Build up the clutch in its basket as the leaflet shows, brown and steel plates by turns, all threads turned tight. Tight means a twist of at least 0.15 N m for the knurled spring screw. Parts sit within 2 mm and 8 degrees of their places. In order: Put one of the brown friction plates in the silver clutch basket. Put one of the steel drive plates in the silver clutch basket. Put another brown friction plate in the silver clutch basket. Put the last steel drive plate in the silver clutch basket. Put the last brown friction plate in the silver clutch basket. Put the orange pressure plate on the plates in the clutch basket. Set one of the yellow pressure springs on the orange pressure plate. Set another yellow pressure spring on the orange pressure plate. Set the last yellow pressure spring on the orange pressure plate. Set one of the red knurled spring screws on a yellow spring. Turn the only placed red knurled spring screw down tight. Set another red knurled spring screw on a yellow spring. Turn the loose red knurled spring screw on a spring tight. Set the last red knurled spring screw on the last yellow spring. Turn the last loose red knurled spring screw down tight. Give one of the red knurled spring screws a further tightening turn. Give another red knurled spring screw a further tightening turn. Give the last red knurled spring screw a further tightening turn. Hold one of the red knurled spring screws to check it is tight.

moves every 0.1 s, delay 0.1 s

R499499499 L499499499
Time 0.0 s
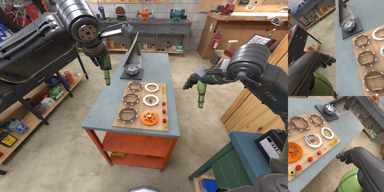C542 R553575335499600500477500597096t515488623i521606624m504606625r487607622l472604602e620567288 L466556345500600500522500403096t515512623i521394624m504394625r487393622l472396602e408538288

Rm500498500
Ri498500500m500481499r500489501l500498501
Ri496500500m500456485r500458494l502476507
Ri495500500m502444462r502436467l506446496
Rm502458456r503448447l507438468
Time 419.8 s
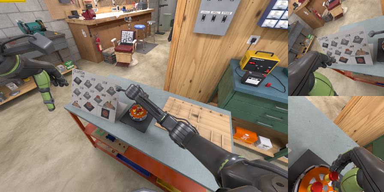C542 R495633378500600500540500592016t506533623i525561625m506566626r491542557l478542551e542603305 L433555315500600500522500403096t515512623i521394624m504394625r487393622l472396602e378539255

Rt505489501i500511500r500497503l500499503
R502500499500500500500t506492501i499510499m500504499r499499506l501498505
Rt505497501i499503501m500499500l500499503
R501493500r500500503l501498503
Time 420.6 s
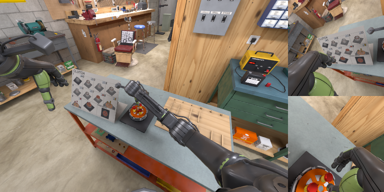C542 R496626378500600500540500592035t514522624i523572626m506571625r490540564l478539558e542601307 L433555315500600500522500403096t515512623i521394624m504394625r487393622l472396602e378539255

R509470489500495500500
R516474483500491500500e523500503
R520477476500487501500e536501502
R524481472500484501500e540503499
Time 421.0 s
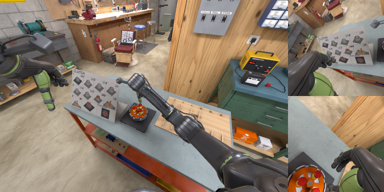C542 R500614372500600500531500595035t514522624i523572626m506571625r490540566l478539559e548600309 L433555315500600500522500403096t515512623i521394624m504394625r487393622l472396602e378539255

R525483471500484500500e536505495
R522484474499486500500e529503495
R516487480499489500500
R510492487500493500500
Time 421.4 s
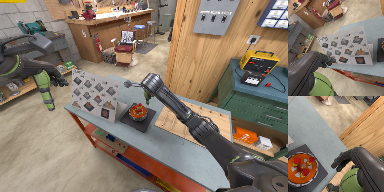C542 R509608361500600500509500600035t514522624i523572626m506571625r490540566l478539559e563601308 L433555315500600500522500403096t515512623i521394624m504394625r487393622l472396602e378539255

hold
hold
R501499500499500500500
R501498499
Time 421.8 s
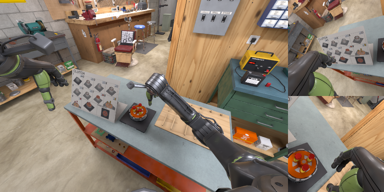C542 R511607359500600500505500600035t514522624i523572626m506571625r490540566l478539559e567602307 L433555315500600500522500403096t515512623i521394624m504394625r487393622l472396602e378539255

hold
hold
hold
hold
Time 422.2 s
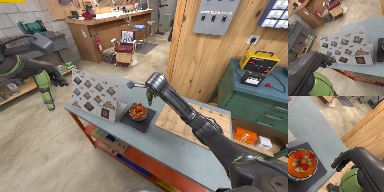C542 R511606359500600499505501600035t514522624i523572626m506571625r490540566l478539559e567601307 L433555315500600500522500403096t515512623i521394624m504394625r487393622l472396602e378539255

hold
hold
hold
hold
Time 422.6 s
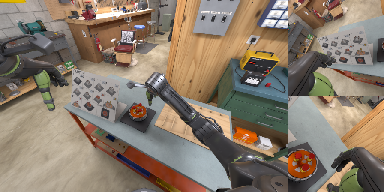C542 R511606359500600499505501600035t514522624i523572626m506571625r490540566l478539559e567601307 L433555315500600500522500403096t515512623i521394624m504394625r487393622l472396602e378539255

done
